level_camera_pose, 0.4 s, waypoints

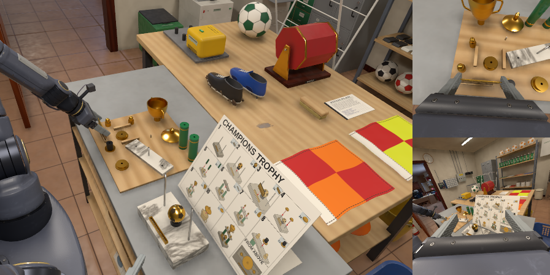R -1 518 254, 31 7 95, 94 12 -32, 110. L -313 812 976, 52 80 31, 51 0 -86, 89. Base. Camera 876, 7 65 76, 99 -10 0
R500630314531507595594512468110 L422703494552580531551500414089 B500500500

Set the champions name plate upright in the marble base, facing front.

R500630313 L443692467552580532553500415079
